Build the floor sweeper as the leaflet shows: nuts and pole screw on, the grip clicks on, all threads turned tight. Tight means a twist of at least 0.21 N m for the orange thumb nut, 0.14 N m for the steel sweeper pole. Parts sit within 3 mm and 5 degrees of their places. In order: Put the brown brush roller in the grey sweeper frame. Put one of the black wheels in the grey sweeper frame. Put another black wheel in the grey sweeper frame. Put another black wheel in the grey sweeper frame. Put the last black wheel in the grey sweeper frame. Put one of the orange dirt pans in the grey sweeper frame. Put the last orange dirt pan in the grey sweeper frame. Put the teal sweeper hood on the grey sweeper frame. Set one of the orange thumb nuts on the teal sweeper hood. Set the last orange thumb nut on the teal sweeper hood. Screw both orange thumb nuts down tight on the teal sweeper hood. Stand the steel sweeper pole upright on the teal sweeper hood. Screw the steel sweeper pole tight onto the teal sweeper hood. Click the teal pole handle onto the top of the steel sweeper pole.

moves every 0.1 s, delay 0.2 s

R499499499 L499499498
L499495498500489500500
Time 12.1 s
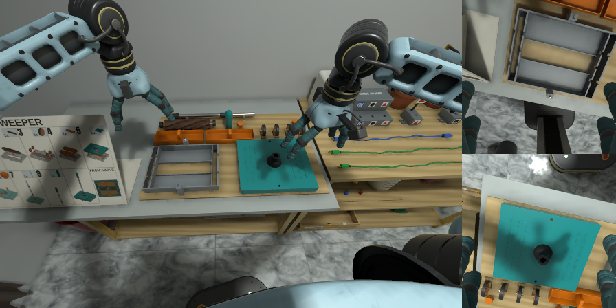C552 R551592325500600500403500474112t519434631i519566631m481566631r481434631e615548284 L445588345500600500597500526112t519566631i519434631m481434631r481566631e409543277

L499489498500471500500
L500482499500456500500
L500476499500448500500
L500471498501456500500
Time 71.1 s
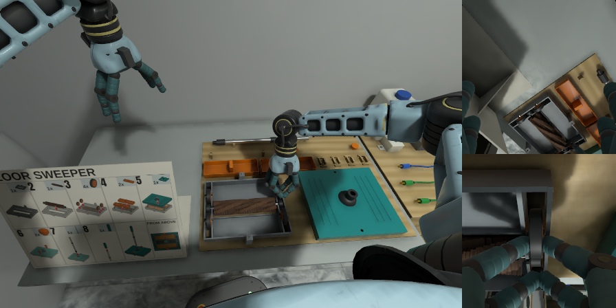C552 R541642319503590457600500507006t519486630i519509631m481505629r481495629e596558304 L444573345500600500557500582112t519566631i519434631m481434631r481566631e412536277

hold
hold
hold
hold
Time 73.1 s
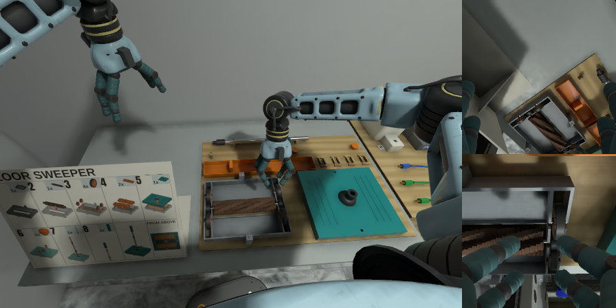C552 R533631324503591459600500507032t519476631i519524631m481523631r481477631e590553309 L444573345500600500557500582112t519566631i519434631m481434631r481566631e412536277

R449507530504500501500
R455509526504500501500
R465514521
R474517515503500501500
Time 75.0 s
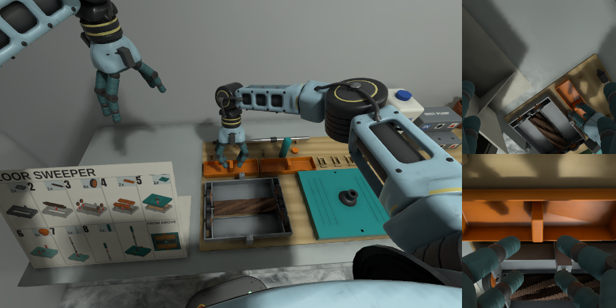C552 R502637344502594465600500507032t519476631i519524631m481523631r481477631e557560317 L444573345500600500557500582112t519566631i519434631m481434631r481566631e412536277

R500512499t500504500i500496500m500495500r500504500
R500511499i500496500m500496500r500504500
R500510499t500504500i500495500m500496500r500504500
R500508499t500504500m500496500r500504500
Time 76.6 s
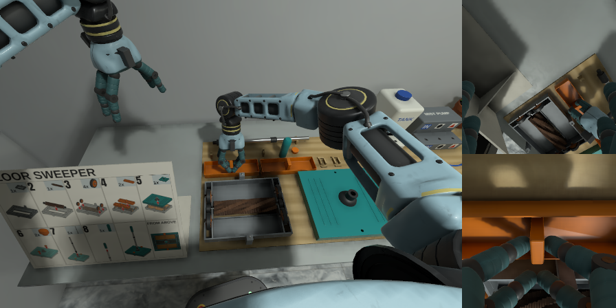C552 R502644344502594465600500507008t519486630i519511631m481505630r481491630e555564316 L444573345500600500557500582112t519566631i519434631m481434631r481566631e412536277

R501491499t500502499i500496499m500498499r500502499
R501481499t500509497i500487495m500489495r500510495
R500470498t500515494i500479490m500481489r500518489
R502460494t500516493i500477488m500478487r500521488e511477502
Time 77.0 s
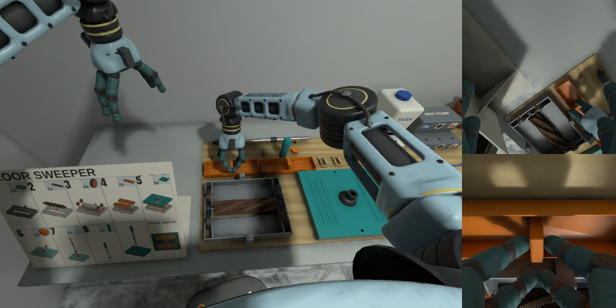C552 R502643344502594465600500506011t519485631i519512632m481506631r481492632e556564316 L444573345500600500557500582112t519566631i519434631m481434631r481566631e412536277

R506453485e519471502
R512457471
R519469454t500514494
R523487446
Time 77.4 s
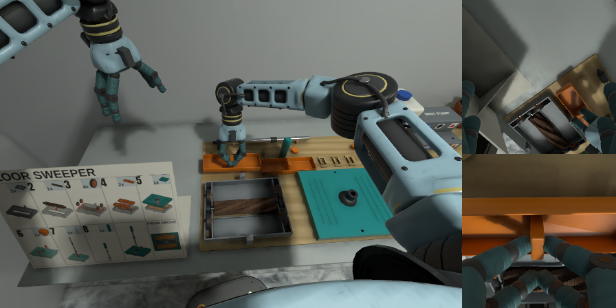C552 R503631343502594466600500506006t519488630i519510631m481504630r481494630e560556317 L444573344500600500557500582112t519566631i519434631m481434631r481566631e413536277

R523504447
R517518459
R510529476
R504528490
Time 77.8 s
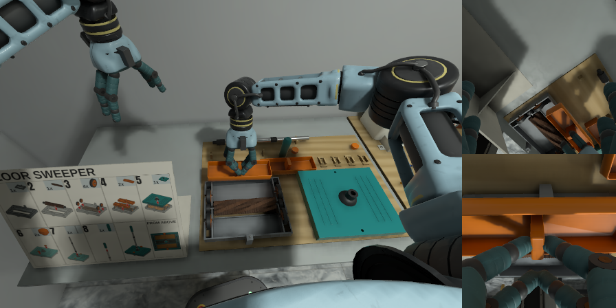C552 R509624327502594466600500506006t519488630i519510631m481504630r481494630e575550315 L444573345500600500557500582112t519566631i519434631m481434631r481566631e412536277

R501518497
hold
hold
R500500498
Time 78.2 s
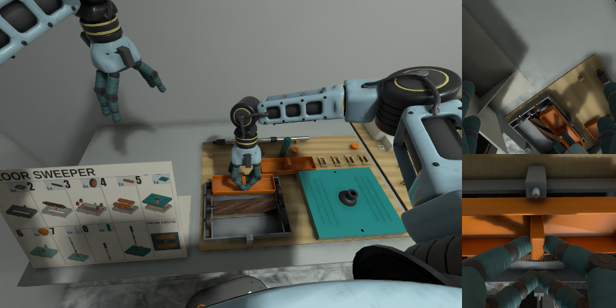C552 R512633321502594465600500506006t519488630i519510631m481504630r481494630e577554314 L444573345500600500557500582112t519566631i519434631m481434631r481566631e413536277

hold
Ri500477487
hold
R499499500498499499500
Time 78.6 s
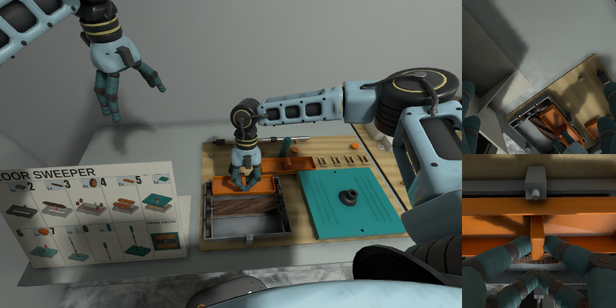C552 R512633321502594465600500506006t519488630i519510631m481504630r481494630e577554314 L444573345500600500557500582112t519566631i519434631m481434631r481566631e412536277

R499499501495498497500
R498503501494498496500
R499512500495499497500
R499517499
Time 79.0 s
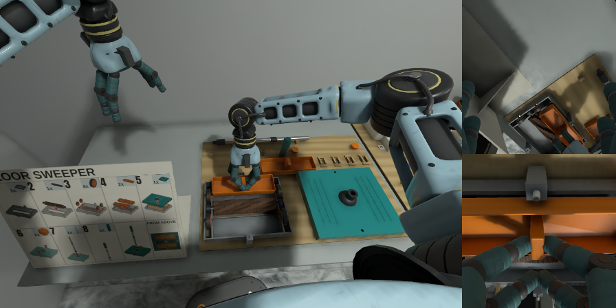C552 R512633321504593463600499508006t519488630i519510631m481504630r481494630e576555314 L444573345500600500557500582112t519566631i519434631m481434631r481566631e412536277

R500518499
R500515499
R501510499
R501506499
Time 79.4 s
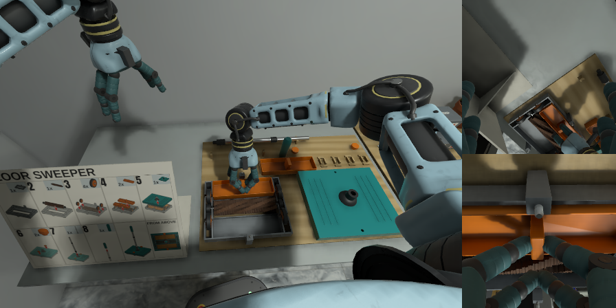C552 R511639322507591459600497509006t519488630i519510631m481504630r481494630e572558315 L444573345500600500557500582112t519566631i519434631m481434631r481566631e413536277

hold
hold
hold
R500499499t500507498i500488495m500489495r500511495
Rt500501500i500501500m500499500r500499500
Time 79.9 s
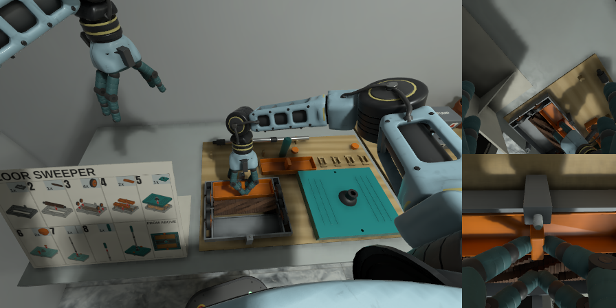C552 R512641322506591459600497509006t519487631i519510631m481504631r481493630e572559315 L444573345500600500557500582112t519566631i519434631m481434631r481566631e412536277

R500498499t500498500i500502500m500502500r500498500
R500497499t500496500i500504500m500504500r500496500
R500492499t500491500i500509500m500514500r500490500
R500486499501500500500t500491500i500509499r500490500
R500482498507500501500t500496500i500506499m500511500r500491500e508484499
R500480497515500502500t500501500i500502500
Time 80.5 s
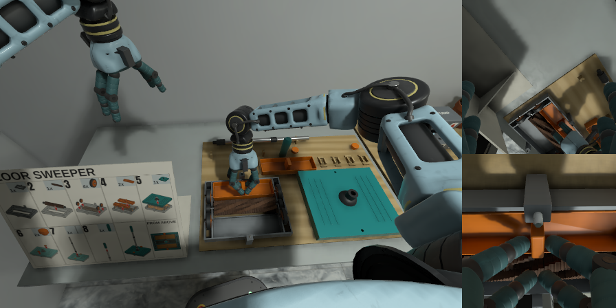C552 R512640322506591459600497509015t519483631i519514631m481509631r481489631e572559315 L444573345500600500557500582112t519566631i519434631m481434631r481566631e413536277

R500480497522500503500t500502500
R501481496526500504500
R500478496525500504500
R500476496521500504500
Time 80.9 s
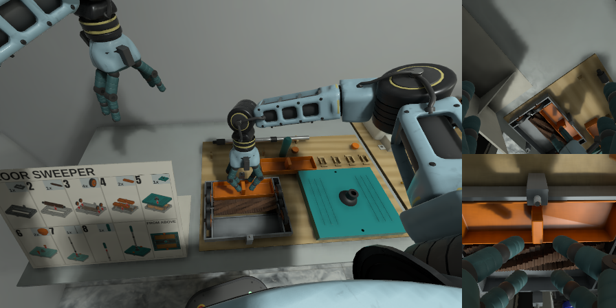C552 R512634322505596473600497508024t519480631i519520631m481519631r481480631e577552314 L444572345500600500557500582112t519566631i519434631m481434631r481566631e413535277

R499482498513500503500
R499490498506500501500
R500497499
hold
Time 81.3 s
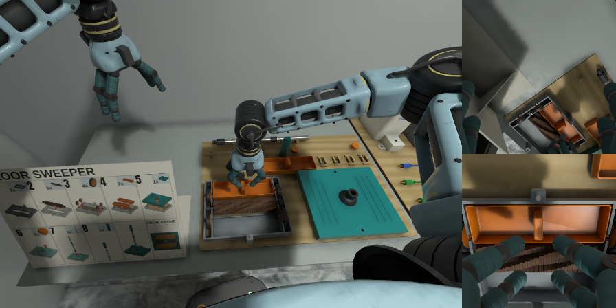C552 R511626322500600498600500508024t519480631i519520631m481520631r481480631e583545312 L444572345500600500557500582112t519566631i519434631m481434631r481566631e413535277

hold
hold
B499497500
B498487500
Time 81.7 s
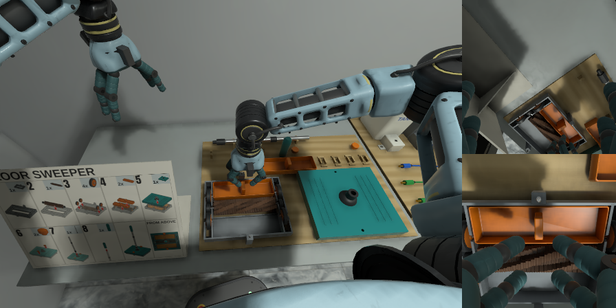C552 R511626322500600500600500508024t519480631i519520631m481520631r481480631e583545311 L444572345500600500557500582112t519566631i519434631m481434631r481566631e413535277

B496474500
B493461500
B491452500
B490446500
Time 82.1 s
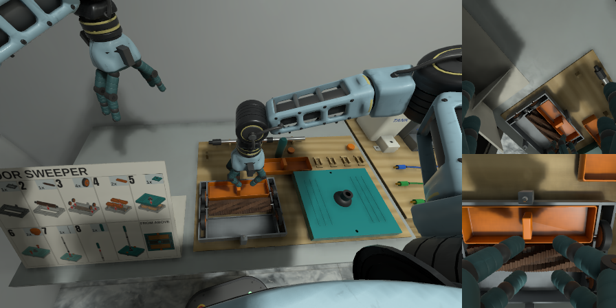C552 R513626322501600500600499508024t519480631i519520631m481520631r481480631e583545311 L445573345501600500557500582112t519566631i519434631m481434631r481566631e413535277

B490445499
B491449499
B492456500
B494465500
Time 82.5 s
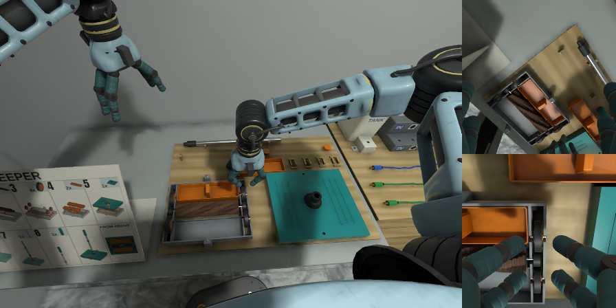C552 R511626322500600500600500508024t519480631i519520631m481520631r481480631e579545311 L444572345500600500557500582112t519566631i519434631m481434631r481566631e409535277

B496477500
hold
hold
hold
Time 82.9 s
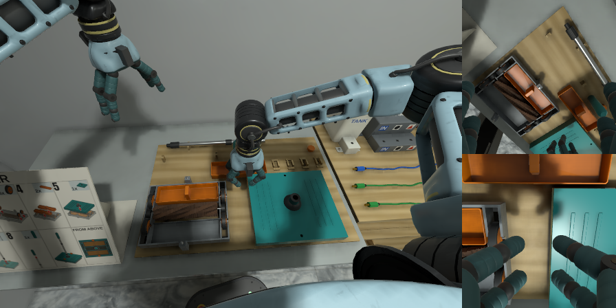C552 R511626321500600500600500508024t519480631i519520631m481520631r481480631e581545311 L444572345500600500557500582112t519566631i519434631m481434631r481566631e411535277

hold
hold
hold
hold
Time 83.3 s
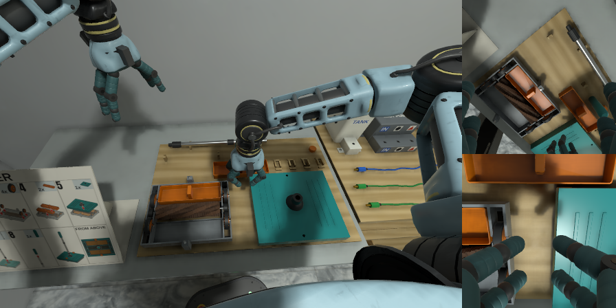C552 R512626322500600500600500508024t519480631i519520631m481520631r481480631e584545311 L445573345500600500557500582112t519566631i519434631m481434631r481566631e414535277

hold
hold
hold
hold
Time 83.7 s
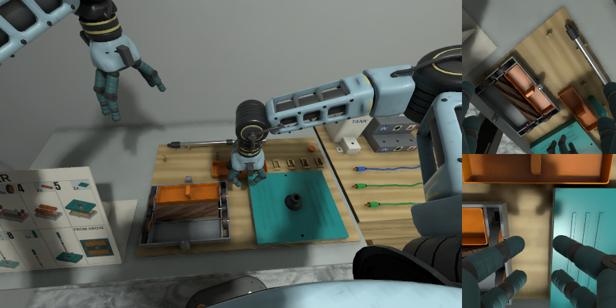C552 R511626322500600500600500508024t519480631i519520631m481520631r481480631e583545311 L444572345500600500557500582112t519566631i519434631m481434631r481566631e413535277

hold
R500498509496500500500t500497500i500503500m500504500r500496500
R498498519492501499500
R497502531489501499500t500497500r500497500
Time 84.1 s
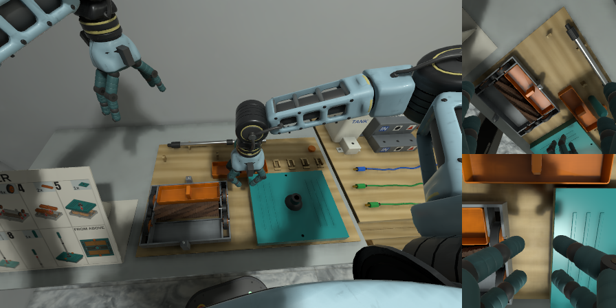C552 R511626322500600500600500508024t519480631i519520631m481520631r481480631e583545311 L444572345500600500557500582112t519566631i519434631m481434631r481566631e413535277

R496509538488501500500
R496515540488500500500
R497519538488500500500
R498522530492500500500
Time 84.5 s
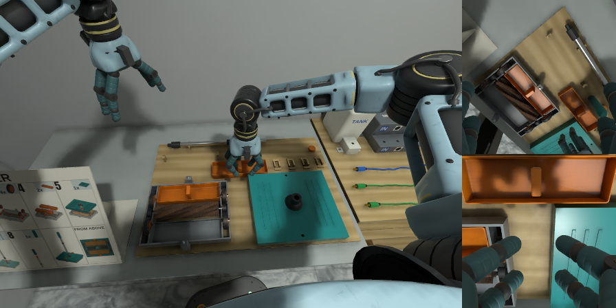C552 R511627332501599486600500507030t519477631i519523631m481523631r481477631e579547313 L444572345500600500557500582112t519566631i519434631m481434631r481566631e413535277

R499523520496501500500
R499517510
R500509503500500500500
hold
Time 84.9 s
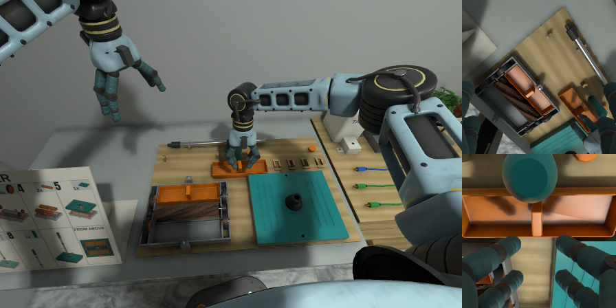C552 R510634341501597476600500506030t519476631i519523631m481524631r481477631e571554315 L444572345500600500557500582112t519566631i519434631m481434631r481566631e413535277

R500500499
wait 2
R500506499t500505500i500494500m500495500r500505500
R499512499
R499516499t500505500i500494500m500495500
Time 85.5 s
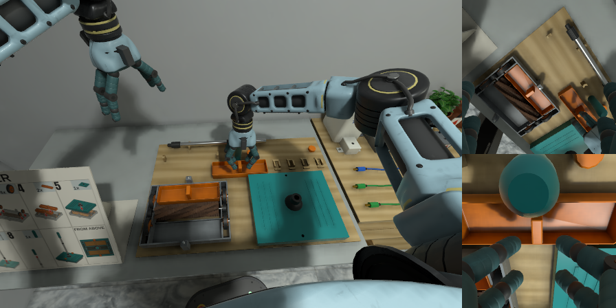C552 R510636343501597476600500506030t519476631i519523631m481524631r481477631e569556316 L444572345500600500557500582112t519566631i519434631m481434631r481566631e413535277

R500516499t500505500i500494500m500495500r500505500
R500513499t500505500i500494500m500495500r500505500
R500509499t500505500i500494500m500495500
R500505499t500505500i500494500m500495500r500505500
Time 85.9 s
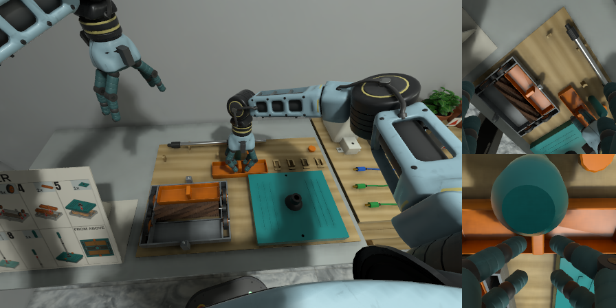C552 R510641343501597476600500506018t519482631i519517631m481518631r481482631e568558316 L444572345500600500557500582112t519566631i519434631m481434631r481566631e413535277

Rt500505500i500494500m500495500r500505500
Rt500499500i500499499m500495500
Rt500499500m500495500r500505500
Rm500495500r500505500
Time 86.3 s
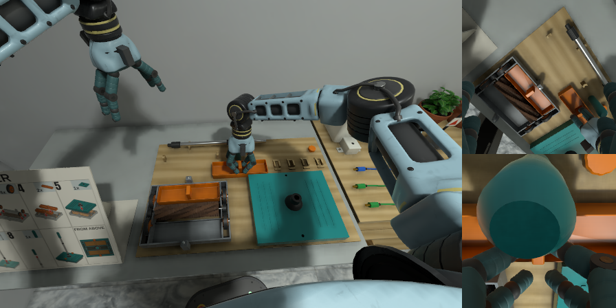C552 R509643343501597476600500506009t519487631i519512632m481513631r481487631e567559316 L444572345500600500557500582112t519566631i519434631m481434631r481566631e413535277

Rm500495500r500505500
Rm500495500r500505500
Rt500505498i500494498m500495498r500504498
Rt500510496i500486494m500488493r500512493
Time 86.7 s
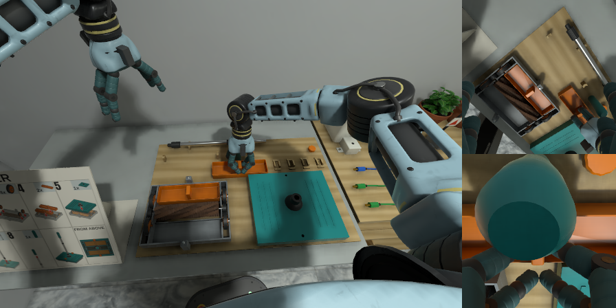C552 R510644343501597476600500506010t519486631i519512631m481507631r481492631e567559316 L444572345500600500557500582112t519566631i519434631m481434631r481566631e413535277

Rt500515493i500478489m500480488r500519488
R501496499t500515493i500478488m500480487r500520488
R501490499501500499500t500514494i500478489
R501481498m500481489
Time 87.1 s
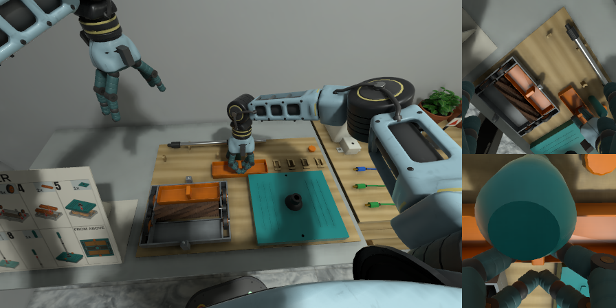C552 R510644343501597476600500506007t519488630i519511631m481505630r481494630e567559316 L444572345500600500557500582112t519566631i519434631m481434631r481566631e413535277

R500470498
R500458498500499500500e506479500 Le502500501
R499447499500497501500e506475499
R496445494502485504500e507474498
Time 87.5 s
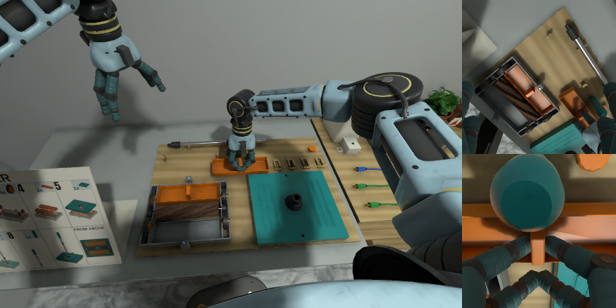C552 R510638343502597477600500506006t519488630i519510631m481505630r481494630e569557316 L444572345500600500557500582112t519566631i519434631m481434631r481566631e413535277

R489450485504465508500
R481463474507449510500
R473476466508440510500
R468489460508437509500
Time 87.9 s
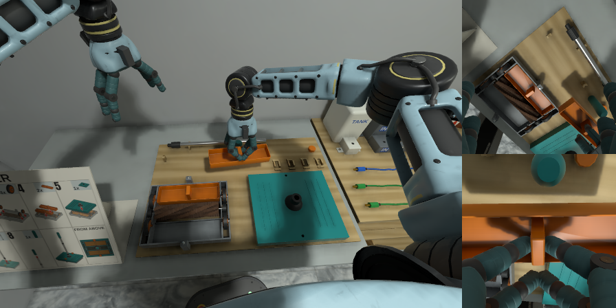C552 R509623342501598479599502516006t519488630i519510631m481505630r481494630e572548315 L444572345500600500557500582112t519566631i519434631m481434631r481566631e413535277

R466497458508436508500e484496503
R466503457508435506500
R466505457509435504500
R467507457509435503500
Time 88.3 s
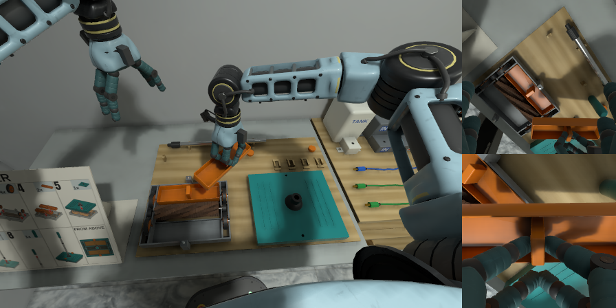C552 R498615329501600491556507583006t519488630i519510631m481505630r481494630e570545315 L444572345500600500557500582112t519566631i519434631m481434631r481566631e413535277

R467508458509436501500
R467510458509436499500
R467511458509436497500e458499499
R468511459509435495500e455497496
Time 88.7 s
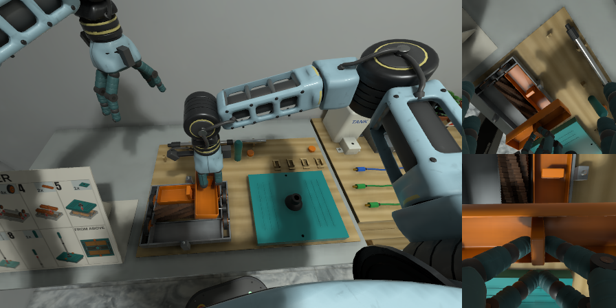C552 R487618315501600503481497598006t519488630i519510631m481505630r481494630e561545316 L444573345500600500557500582112t519566631i519434631m481434631r481566631e413535277

R470512462509436493500
R474514466510436491500
R478517470510437490500
R485523478508448491500
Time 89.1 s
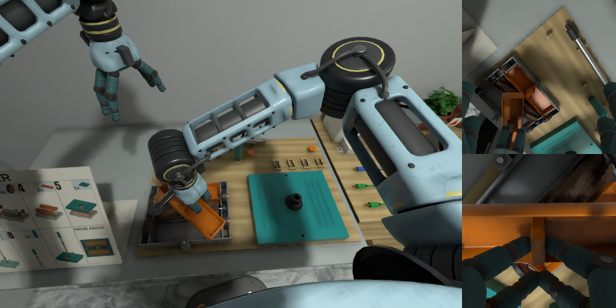C552 R475622302500599514418492556006t519488630i519510631m481505630r481494630e545544315 L444572345500600500557500582112t519566631i519434631m481434631r481566631e413535277

R492529487505468494500
R498527495
R500517498
R501507500
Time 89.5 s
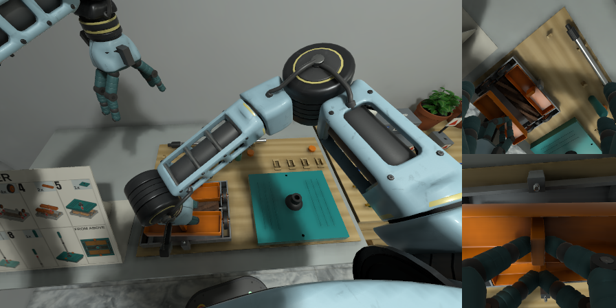C552 R469629294499597524400500496006t519488630i519510631m481505630r481494630e533546313 L444572345500600500557500582112t519566631i519434631m481434631r481566631e413535277

hold
hold
hold
R501501499500500501500
